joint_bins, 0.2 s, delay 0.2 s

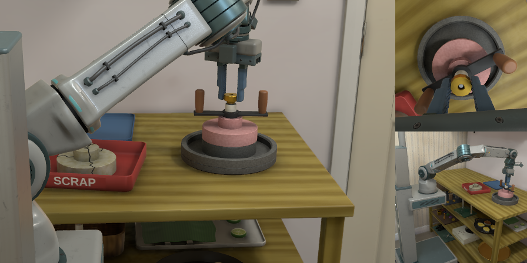R joints 68 59 67 65 -52 85 -163, 557 -391 144, 0 0 -100, -46 -89 0, 30. Torso joints 492. Base. Camera -789 -176 519, 94 -10 -32, -10 -99 2

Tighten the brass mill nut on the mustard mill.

124 121 113 129 141 121 207 0 128 128 128 128
